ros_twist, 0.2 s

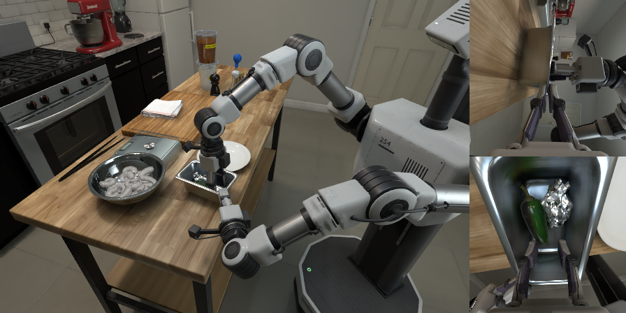R 627 -233 37, -5 6 -100, -81 -58 0, 37. L 637 -164 65, -25 -96 -9, -2 -8 100, 3. Camera 860 332 596, -37 -72 -59, -89 45 2

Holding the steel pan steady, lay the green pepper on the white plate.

right_twist: {linear: {x: 0.019, y: -0.028, z: -0.041}, angular: {x: 0.00, y: 0.00, z: 0.00}}
right_gripper: {position: 0.037}
left_twist: {linear: {x: 0.000, y: 0.000, z: 0.000}, angular: {x: 0.00, y: 0.00, z: 0.00}}
left_gripper: {position: 0.000}
